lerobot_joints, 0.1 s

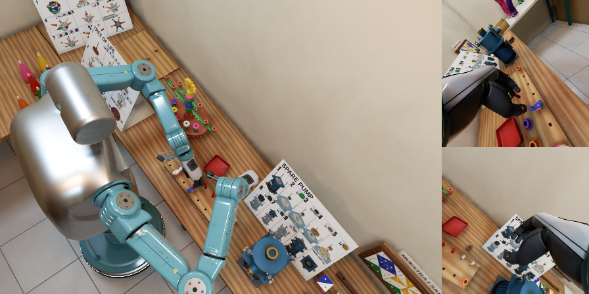R joints 66 78 -48 125 71 -75 38, 440 -329 368, 0 0 -100, 99 13 0, 34, tips 15 22 124, 21 71 125, 4 71 126. L joints 77 3 -103 93 56 -43 24, 350 -145 149, 0 1 -100, -22 98 1, 31, tips 15 -24 125, 22 -69 125, 4 -70 125. Torso joints 375. Base. Camera 50 -596 1532, 31 34 -89, 85 -53 10
{"right_j1.pos": 66.1, "right_j2.pos": 78.0, "right_j3.pos": -48.3, "right_j4.pos": 125.4, "right_j5.pos": 70.9, "right_j6.pos": -75.0, "right_j7.pos": 38.2, "right_grip.pos": 35, "right_thumb_x.pos": 15.2, "right_thumb_y.pos": 22.4, "right_thumb_z.pos": 124.3, "right_index_x.pos": 21.0, "right_index_y.pos": 71.2, "right_index_z.pos": 125.4, "right_middle_x.pos": 4.1, "right_middle_y.pos": 71.5, "right_middle_z.pos": 125.6, "left_j1.pos": 76.7, "left_j2.pos": 3.1, "left_j3.pos": -103.5, "left_j4.pos": 93.1, "left_j5.pos": 56.2, "left_j6.pos": -43.0, "left_j7.pos": 24.3, "left_grip.pos": 32, "left_thumb_x.pos": 14.7, "left_thumb_y.pos": -23.9, "left_thumb_z.pos": 124.6, "left_index_x.pos": 21.6, "left_index_y.pos": -69.4, "left_index_z.pos": 125.2, "left_middle_x.pos": 4.5, "left_middle_y.pos": -69.8, "left_middle_z.pos": 125.2, "t1.pos": 375.0, "forward.pos": 0.0, "left.pos": 0.0, "turn_left.pos": 0.0}

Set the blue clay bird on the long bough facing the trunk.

{"right_j1.pos": 66.0, "right_j2.pos": 78.0, "right_j3.pos": -48.3, "right_j4.pos": 125.4, "right_j5.pos": 70.9, "right_j6.pos": -74.9, "right_j7.pos": 38.2, "right_grip.pos": 36, "right_thumb_x.pos": 15.4, "right_thumb_y.pos": 22.4, "right_thumb_z.pos": 124.3, "right_index_x.pos": 21.0, "right_index_y.pos": 70.4, "right_index_z.pos": 125.4, "right_middle_x.pos": 4.1, "right_middle_y.pos": 71.2, "right_middle_z.pos": 125.6, "left_j1.pos": 73.0, "left_j2.pos": 1.2, "left_j3.pos": -106.9, "left_j4.pos": 85.8, "left_j5.pos": 60.0, "left_j6.pos": -36.2, "left_j7.pos": 14.5, "left_grip.pos": 32, "left_thumb_x.pos": 15.0, "left_thumb_y.pos": -24.3, "left_thumb_z.pos": 124.5, "left_index_x.pos": 21.5, "left_index_y.pos": -68.9, "left_index_z.pos": 125.2, "left_middle_x.pos": 4.5, "left_middle_y.pos": -69.3, "left_middle_z.pos": 125.2, "t1.pos": 375.5, "forward.pos": 0.0, "left.pos": 0.0, "turn_left.pos": 0.0}
